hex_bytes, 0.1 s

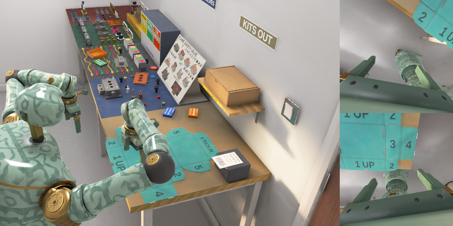R -101 870 992, 0 100 0, 59 0 -81, 110. L -405 916 1252, 0 100 0, 59 0 -81, 110. Base. Camera 1907, 2 56 83, 100 -4 0

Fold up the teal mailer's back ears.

80080080080080080000080080080080080080000085496377B
